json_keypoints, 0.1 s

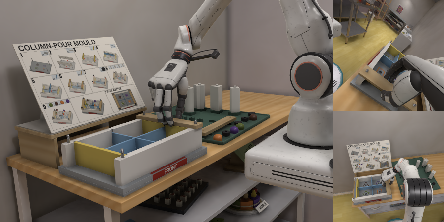R 510 42 112, 1 2 -100, -1 100 2, 34, tips 22 39 177, 34 95 179, 9 94 178, -14 61 79, -31 59 72. Base. Camera -218 1007 426, 60 -77 -23, -79 -61 -4
{"arm": {"points": [508.9, 39.7, 232.2, 509.7, 14.7, 111.7, 509.4, 68.9, 112.7], "thumb": [22.0, 38.8, 176.8], "index": [33.8, 94.6, 178.6], "middle": [9.5, 94.0, 178.1], "ring": [-14.1, 61.1, 79.5], "little": [-31.0, 59.0, 72.0]}, "base": [0.0, 0.0, 0.000]}

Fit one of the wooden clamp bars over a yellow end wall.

{"arm": {"points": [508.6, 39.8, 231.1, 509.4, 14.7, 110.6, 509.1, 69.2, 111.6], "thumb": [21.9, 37.6, 176.8], "index": [33.8, 95.7, 178.5], "middle": [9.5, 95.1, 178.1], "ring": [-14.3, 61.5, 79.2], "little": [-30.2, 58.6, 72.7]}, "base": [0.2, 0.2, 0.000]}
